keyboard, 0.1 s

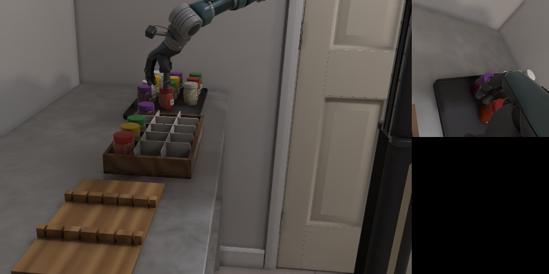R -132 330 1307, -1 100 0, -65 0 76, 55, tips 15 11 124, 24 82 126, 7 81 125, -10 41 66, -21 39 59. Base. Camera 446, 1 36 93, 100 -3 0

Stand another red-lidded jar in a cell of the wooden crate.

> d3 f1 w22
